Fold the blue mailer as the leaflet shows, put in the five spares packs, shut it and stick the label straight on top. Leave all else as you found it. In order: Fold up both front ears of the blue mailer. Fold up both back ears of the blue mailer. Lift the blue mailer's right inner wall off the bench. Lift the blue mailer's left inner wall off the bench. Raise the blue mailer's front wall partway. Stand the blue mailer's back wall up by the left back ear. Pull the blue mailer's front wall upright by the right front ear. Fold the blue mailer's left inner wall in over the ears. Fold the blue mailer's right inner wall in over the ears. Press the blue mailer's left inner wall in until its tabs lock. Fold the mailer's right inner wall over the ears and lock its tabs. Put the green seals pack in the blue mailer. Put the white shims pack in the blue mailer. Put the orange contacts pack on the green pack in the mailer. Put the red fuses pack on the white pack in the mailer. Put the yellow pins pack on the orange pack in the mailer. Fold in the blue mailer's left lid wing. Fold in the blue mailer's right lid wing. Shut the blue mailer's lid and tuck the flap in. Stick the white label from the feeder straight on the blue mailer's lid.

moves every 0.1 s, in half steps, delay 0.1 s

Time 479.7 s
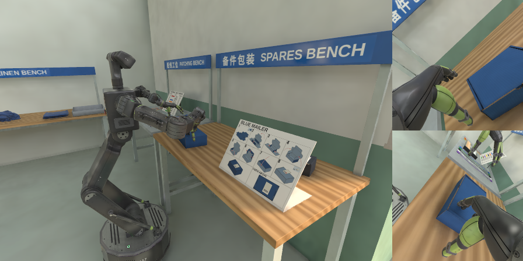C518 R487610562498600505462494592096t515488623i524606624m506606626r490540566l479539559e474565468 L454591628533594507408534482090t515506625i521403626m504399625r488399622l473405607e368547682

R494426499 L474490544500524500500t500490500i500510500m500512500r500511500l500513502
R496458500 L476490542500524500500i500511500m500512500r500511500l499512500
R498484500 L480490540500522500500i500512500m500512500r500511500l500510500
L488492525t500498498i500511500m500512500r500511500l500510500
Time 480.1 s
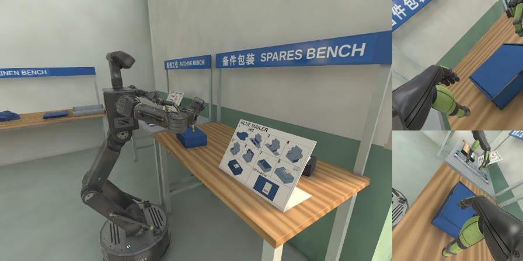C518 R486600562498600505462495593096t515488623i524606624m506606625r490540566l479539559e475562468 L450589637534594501406534498064t515495625i521418626m504415625r488414622l472421609e349546682

R500498498 L495496508500504500500t500492499i500512500m500512500r500512500l500505500
Lt500490500i500511500m500512500r500512500l500504500
Lt500488500i500506500m500511500r500512500l500504500
Lt500488500i500504500m500505500r500506500
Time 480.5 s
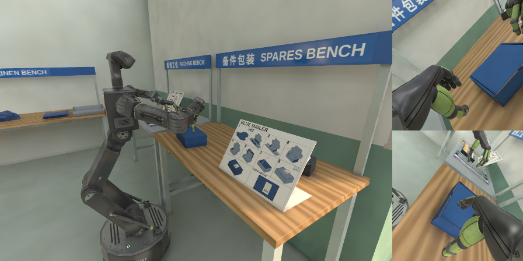C518 R486600562498600505462495593096t515488623i524606624m506606625r490540566l479539559e475562468 L449589638534594500406534500041t515486624i521431626m504429625r488428622l473428609e347546682

Lt500489500m500503500r500504500
L498498496t501497499i500504499m500502499
Lt501489498i500507498m500505499
Lt500497500i500501500m500501500
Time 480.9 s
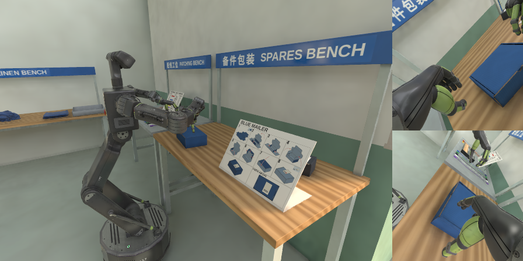C518 R486600562498600505462495593096t515488623i524606624m506606625r490540566l479539559e475562468 L449589638534594500406534500026t515476624i521435625m504433625r488432622l473430610e347546682

L498498498t501490498i500503499m500501499
Lt500502501i500496501m500498501
hold
hold
hold
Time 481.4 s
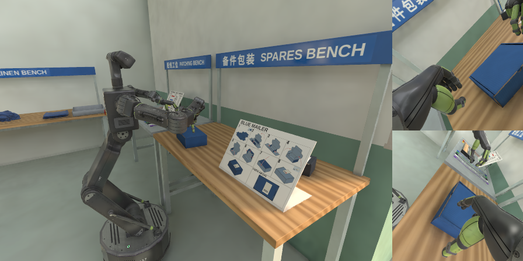C518 R486600562498600505462495593096t515488623i524606624m506606625r490540566l479539559e475562468 L449589637534594500406534500025t515473624i521433625m504433626r488432622l473430610e347546682

hold
Ri499500500m500495500
Ri496500500m499471496
Ri493500500m499446477
Ri493499500m500447460
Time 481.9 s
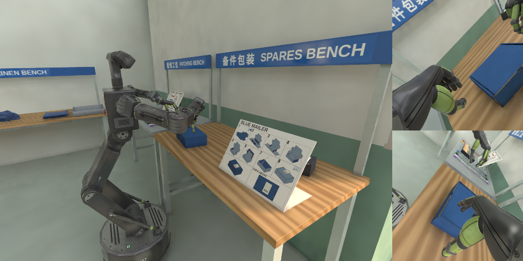C518 R486600562498600505462495593088t515488623i520606624m506575620r490540566l479539559e475562468 L449589637534594500406534500026t515474624i521433625m504433626r488432622l473430610e347546682

Rm501469455
Rm500490472
Ri499500500m501498489
Rm500499497
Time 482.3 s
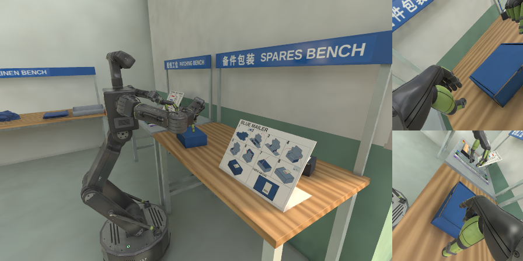C518 R486600562498600505462495593072t515488623i515605624m506544576r490540566l479539559e475562468 L449589637534594500406534500026t515474624i521433625m504433626r488432622l473430610e347546682

hold
R502498500500502500500
R510498501502508498500m500500499
R522496504502516496500
R536494505504524496500
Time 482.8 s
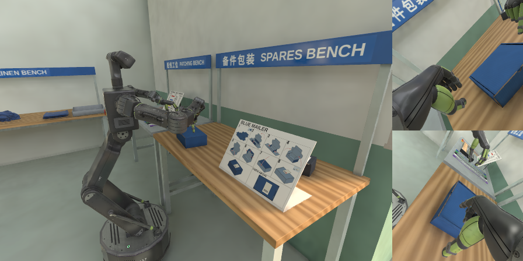C518 R487600562498600505465494593072t515488623i515605624m506543575r490540566l479539559e475562468 L449589637534594500406534500026t515474624i521433625m504433626r488432622l473430610e347546682

R550490506506532495500
R564486505511542493500
R576480504515548491500
R586472501521552492500
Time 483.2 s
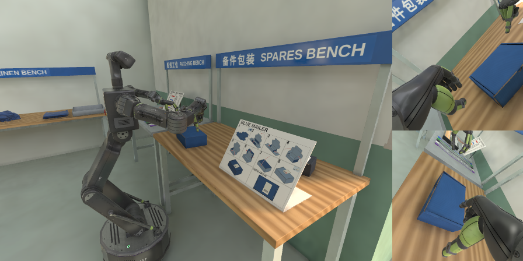C518 R498598564504599510487491599072t515488623i515605624m506543574r490540566l479539559e474561467 L449589637534594500406534500026t515474624i521433625m504433626r488432622l473430610e347546682

R597462498525556490500e493506489
R605452493531558489500
R608440485537558489500
R608426477543556488500
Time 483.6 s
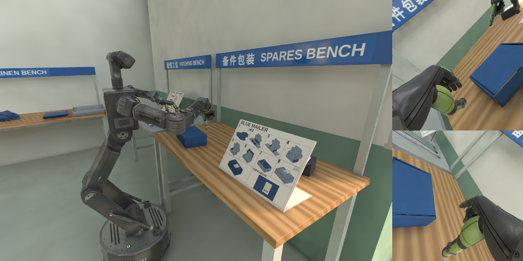C518 R519591564517596522526474593072t515488623i515605624m506543574r490540566l479539559e473562464 L449589637534594500406534500026t515474624i521433625m504433626r488432622l473430610e347546682

R603414469550552484500
R594404460554544480500e488500481
R582396455556536481500e488496481
R566392451556524479500e487500483
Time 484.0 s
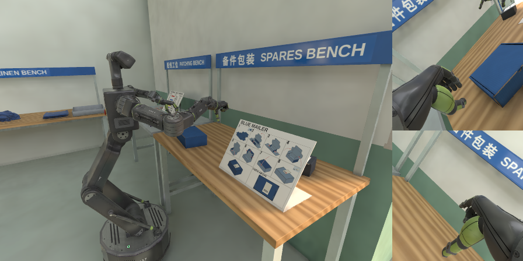C518 R545571558541578546553438558072t515488623i515605624m506543574r490540566l479539559e470561460 L449589637534594500406534500026t515474624i521433625m504433626r488432622l473430610e347546682

R548392450554514479500e487500483
R528396450552504478500e487500483
R510402453546496478500e487500483
R494416457538486481500e487502485
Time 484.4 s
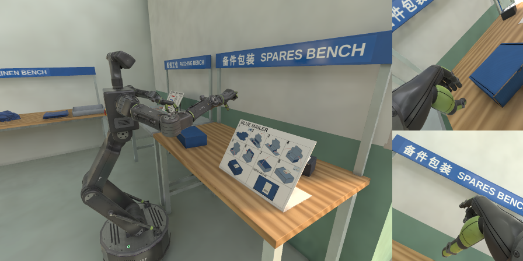C518 R555550550555552565547416528072t515488623i515605624m506543574r490540566l479539559e467561457 L449589637534594500406534500026t515474624i521433625m504433626r488432622l473430610e347546682

R479432462529478486500e489502487
R473446466523474490500e489500487
R466464473515472493500e489498487
R464476475506470499500e489494487
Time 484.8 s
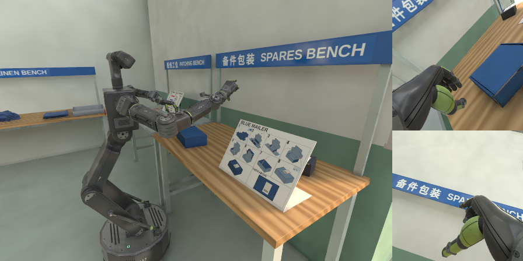C518 R551534541547529584534407513072t515488623i515605624m506543574r490540566l479539559e464560452 L449589637534594500406534500026t515474624i521433625m504433626r488432622l473430610e347546682

R462490479500470504500e491496489
R464502479495472508500e491496489
R467510481491476509500e493498491
R471514482489480511500e495498494
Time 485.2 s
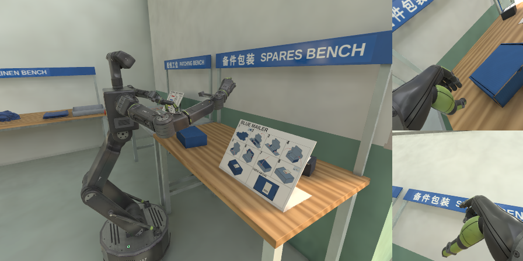C518 R543533537527531591533408521072t515488623i515605624m506543574r490540566l479539559e462559450 L449589637534594500406534500026t515474624i521433625m504433626r488432622l473430610e347546682

R475516482489482513500e495496494
R481516484489486513500e496498496
R483514487489488511500e500496498
R487512489491492509500e498498498
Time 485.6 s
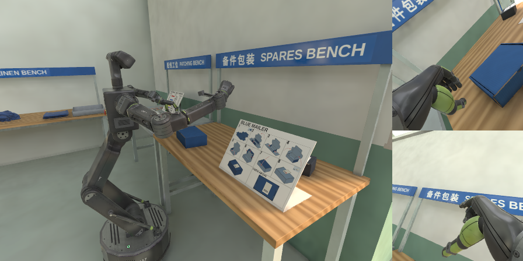C518 R538537533513540591539414533072t515488623i515605624m506543574r490540566l479539559e461559448 L449589637534594500406534500026t515474624i521433625m504433626r488432622l473430610e347546682

R491506491493496507500
R494504497
R496498500
hold
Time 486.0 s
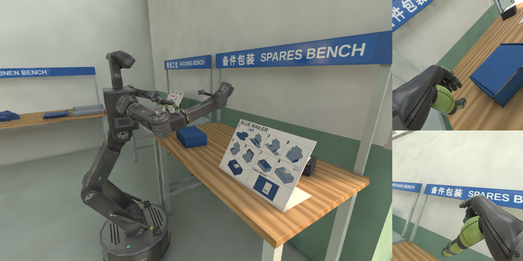C518 R536539532508544589541417537072t515488623i515605624m506543574r490540566l479539559e460558448 L449589637534594501406534500026t515474624i521433625m504433626r488432622l473430610e347546682

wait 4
R496498500
hold
hold
hold
B500498500
B501494502
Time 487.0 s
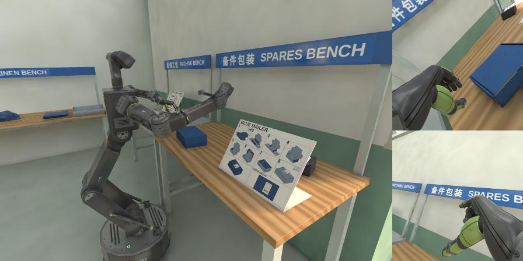C518 R536539532509544589541417537072t515488623i515605624m506543574r490540566l479539559e460558447 L449589637534594500406534500026t515474624i521433625m504433626r488432622l473430610e347546681

R498498500500498500500 B502488503
B503482505
L503498494500500500500 B504476506
L501498494 B505471508
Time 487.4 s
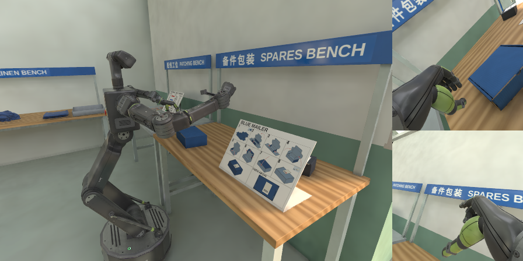C518 R540539530507544589541417538072t515488623i515605624m506543574r490540566l479539559e464558445 L452589634534594501406534499026t515474624i521433625m504433626r488432622l473430610e349546678

R499498494 B505466509
B506461510
B507457511
B508453512
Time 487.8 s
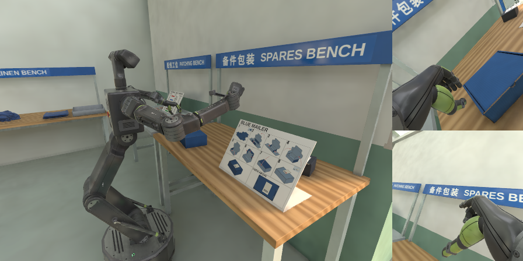C518 R549539521504544590539417539072t515488623i515605624m506543574r490540566l479539559e475558435 L458589623534594501406534496026t515474624i521433625m504433626r488432622l473430610e353546665

B509449513
B510445514
B510442515
B510440516
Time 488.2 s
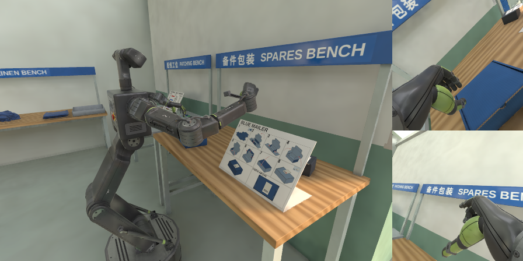C518 R566539508500544590538417541072t515488623i515605624m506543574r490540566l479539559e497558418 L470589606534594503406534492026t515474624i521433625m504433626r488432622l473430610e365546641

B510438516
B511436517
B511435517
B511435517
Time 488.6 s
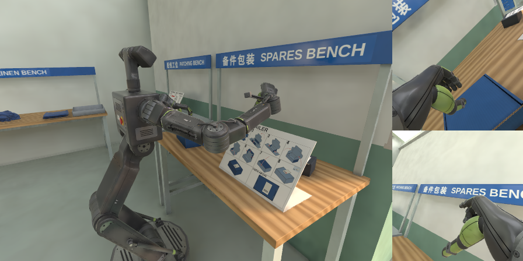C518 R581539497496544590536417542072t515488623i515605624m506543574r490540566l479539559e514558406 L482589590534594505407534488026t515474624i521433625m504433626r488432622l473430610e373546624

B511435517
B511435517
B511436517
B511438516
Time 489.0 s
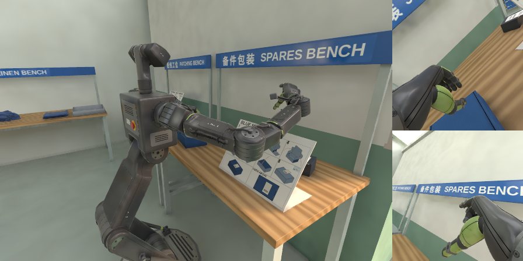C518 R603539483491544589533417544072t515488623i515605624m506543574r490540566l479539559e544558387 L499589571533594507408534482026t515474624i521433625m504433626r488432622l473430610e390546596

B511440516
B510442515
B509444514
B508448513
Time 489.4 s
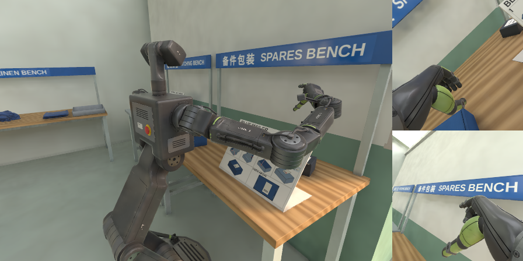C518 R622539473487544589531417546072t515488623i515605624m506543574r490540566l479539559e567558374 L513589556533594508409534478026t515474624i521433625m504433626r488432622l473430610e403546576

B508452513
B508457512
B507461510
B505465509
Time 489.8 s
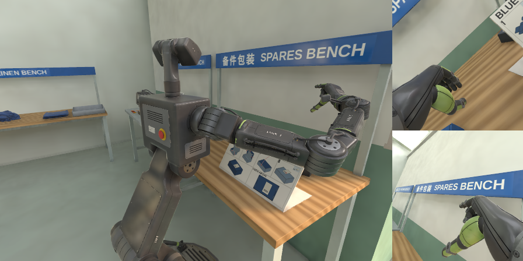C518 R636539466484544588530417547072t515488623i515605624m506543574r490540566l479539559e584558366 L524589545533594509409534475026t515474624i521433625m504433626r488432622l473430610e413546561

B504471508
B504476506
B503482504
B502487503
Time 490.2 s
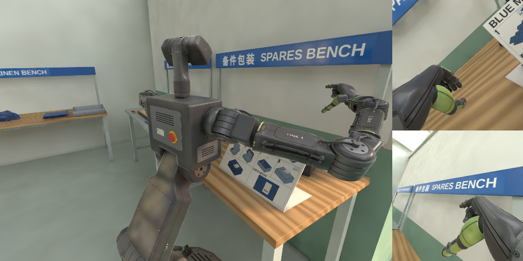C518 R643539462482544588529417547072t515488623i515605624m506543574r490540566l479539559e592558361 L530589539533594510410534473026t515474624i521433625m504433626r488432622l473430610e418546554

B501493502
L496498502
hold
hold
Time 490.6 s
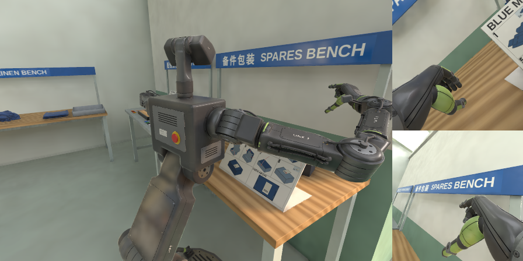C518 R644539462482544588529417548072t515488623i515605624m506543574r490540566l479539559e596558360 L531589538533594510410534473026t515474624i521433625m504433626r488432622l473430610e420546551

hold
hold
hold
hold
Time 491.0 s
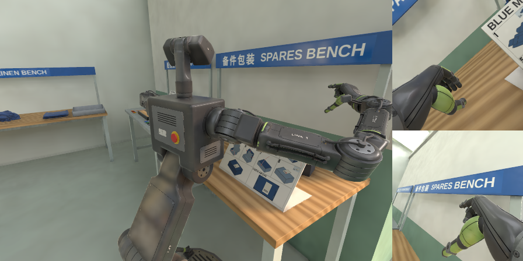C518 R645539462482544588529417548072t515488623i515605624m506543574r490540566l479539559e596558360 L531589538533594510410534473026t515474624i521433625m504433626r488432622l473430610e420546552

hold
R501544490t500508501i500496501
R504592478t500517502i500489502
R508614473i500488501
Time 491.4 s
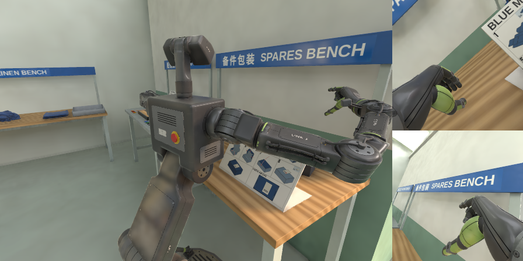C518 R645549460482544588529417548061t515496624i515600625m506543574r490540566l479539559e594561358 L531589538533594510410534473026t515474624i521433625m504433626r488432622l473430610e420546551

R508610473t500512500i500487500
R506606478t500510500i500489500
R503602484t500512500i500488500
R499596490t500512500i500488500
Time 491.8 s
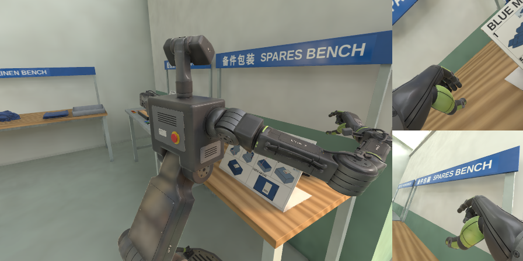C518 R647569455482544588529417547041t515509625i515586625m506543574r490540566l479539559e592566357 L531589538533594510410534473026t515474624i521433625m504433626r488432622l473430610e420546551

R499592494t500510500i500488500
R498590496498502500500t500509500i500488500
R498586496t500507500i500495500
R498566496t500503500i500495500
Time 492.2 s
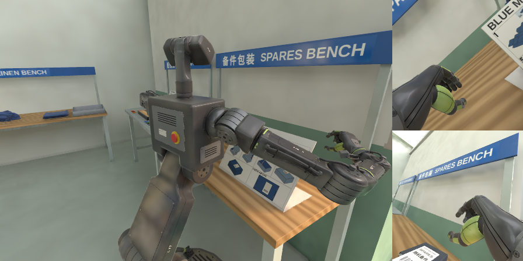C518 R647592453483544588529417547019t515523625i515571626m506543574r490540566l479539559e590577360 L531589538533594510410534473026t515474624i521433625m504433626r488432622l473430610e420546551

R498540498t500501499
R498518498t501507498i501490498m500500499r500500498l500500499
Rt500504499i500497499m500501500r500500499l501500500
Rt500508499i500494499m500500498r500501498l500500499
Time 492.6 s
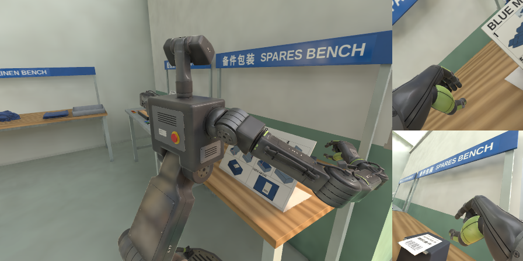C518 R647598453483544588529417548012t515527624i516565625m506543574r490540565l479539559e590580362 L531589538533594510410534473026t515474624i521433625m504433626r488432622l473430610e420546551

Rt499497501i499504501m500500501r500500501l500500501
R494500499i499504501
R479518492
R461540483
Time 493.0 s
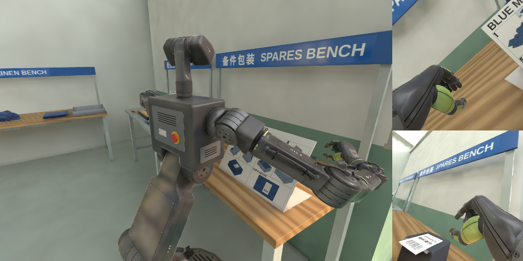C518 R645599452483545588529417548015t515526624i515568625m506543574r490540566l479539560e589580361 L531589538533594510410534473026t515474624i521433625m504433626r488432622l473430610e420546552

R452550480500502500500
R451550482
R459546490
R468544501
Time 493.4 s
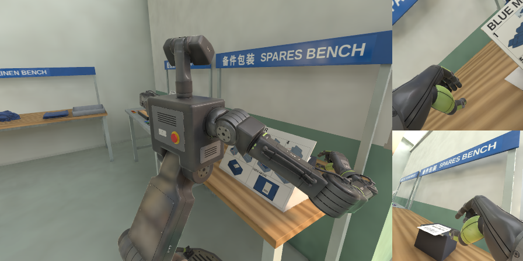C518 R636610449484544588529417547015t514525624i515568625m506544574r490540566l479539560e584583356 L531588538533594510410534473026t515474624i521433625m504433626r488432622l473430610e420546551

R473540510
R477534512500502500500
R485522509
R492508503
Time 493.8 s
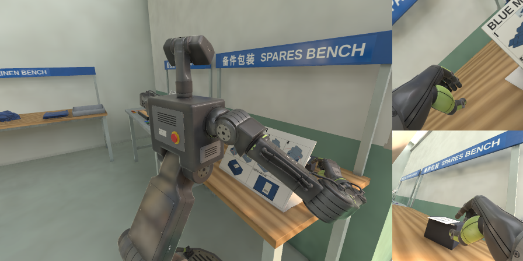C518 R631618451484544588530417547015t514525624i515568625m506544574r490540566l479539560e581587357 L531589538533594510410534473026t515474624i521433625m504433626r488432622l473430610e420546552

hold
hold
hold
R493500515
R487502531
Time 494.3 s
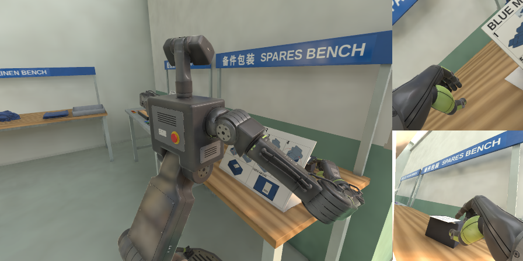C518 R631618451484544588530417547015t514525624i515568625m506544574r490540566l479539560e581587357 L531589538533594510410534473026t515474624i521433625m504433626r488432622l473430610e420546552

R483502539
R485502535
R487502529
R490498525
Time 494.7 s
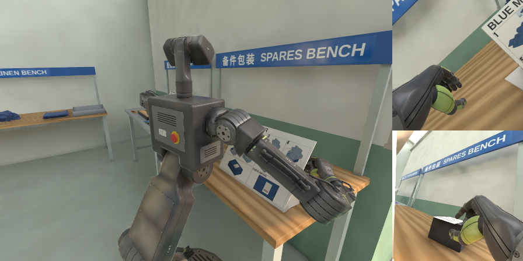C518 R628619458484544588530417547015t514525624i515568625m506544574r490540566l479539560e581590360 L531589538533594510410534473026t515474624i521433625m504433626r488432622l473430610e420546552

R494498522
R494498520
R495500512
hold
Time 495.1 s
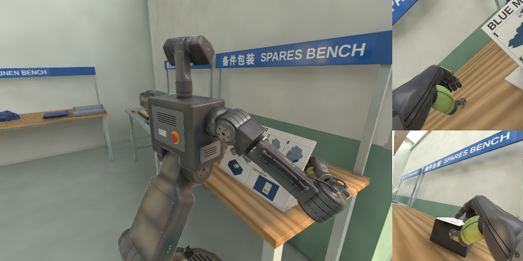C518 R627620464484544588530417547015t514525624i515568625m506544574r490540566l479539560e582592362 L531589538533594510410534473026t515474624i521433625m504433626r488432622l473430610e420546552

hold
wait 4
R500498500
hold
hold
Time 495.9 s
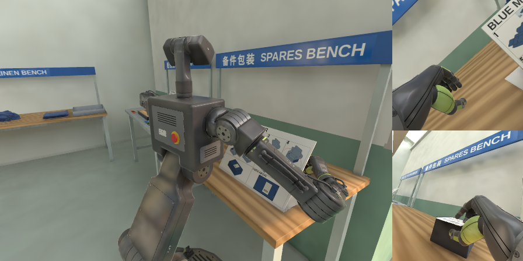C518 R627620464484544588530417547015t514525624i515568625m506544574r490540566l479539560e582592362 L531589538533594510410534473026t515474624i521433625m504433626r488432622l473430610e420546551

hold
R498496498t500506500i500495500
hold
R498496500i500494500
R498496500t500504500i500494500
R500494500t501504500i501494500
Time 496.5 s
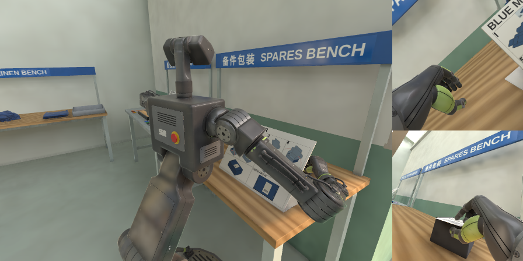C518 R627620464484544588530417547007t515531624i515563626m506543574r490540566l479539560e582592362 L531589538533594510410534473026t515474624i521433625m504433626r488432622l473430610e420546552

Rt501504500i501494500
Rt500504500i501494500
Rt500504500i501494500
Rt500504500i501494499
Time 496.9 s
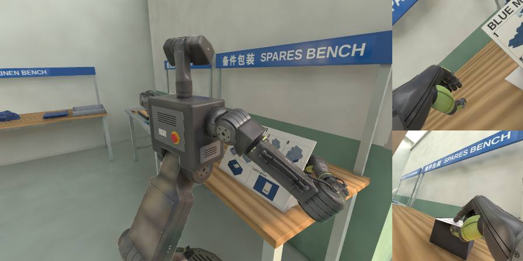C518 R627619464484544588530417547000t515536624i516556626m506543574r490540566l479539560e582592362 L531589538533594510410534473026t515474624i521433625m504433626r488432622l473430610e420546552

Rt500505500
R498494500t500501499i500498499
R498478502t500505498i500494498m500500499r500500499l500500499
R500460502t501509497i501490497m500500497r500500497l500500497
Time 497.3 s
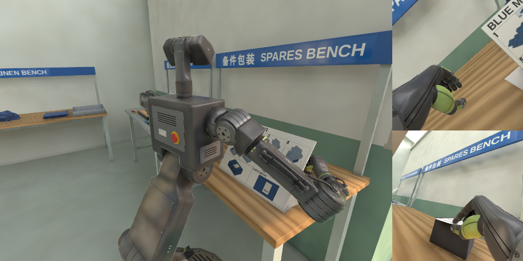C518 R627618464484544588530417547000t515538624i517553626m506543574r490540566l479539560e582591362 L531589538533594510410534473026t515474624i521433625m504433626r488432622l473430610e420546552

R504452502t501510497i502489496l501500497
R508452505t502510497m500500497r500500497
R509452507t502511497i502489496m500500497r500500497l501501497
R513452507t501507498i501493498m500500497r500500497
